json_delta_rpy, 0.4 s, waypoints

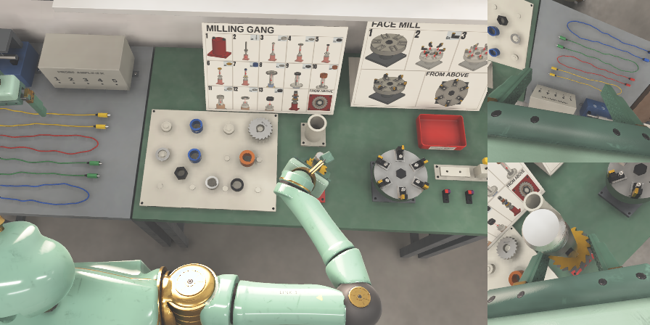R 387 -549 181, 48 -40 -78, -65 -76 -1, 61. L 481 156 415, 0 0 -100, 0 100 0, 110. Base. Camera 11 -350 1301, 34 0 -94, -5 -100 -1

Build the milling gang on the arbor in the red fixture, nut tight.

{"right": {"position": {"x": 0.5, "y": 0.0, "z": -18.5}, "rotation": {"roll": 0.0, "pitch": 0.0, "yaw": 0.5}, "grip": 0.46}, "left": {"position": {"x": 0.1, "y": -0.4, "z": 0.4}}, "base": {"forward": 0.0, "left": 0.6, "turn_left": 0.0}}
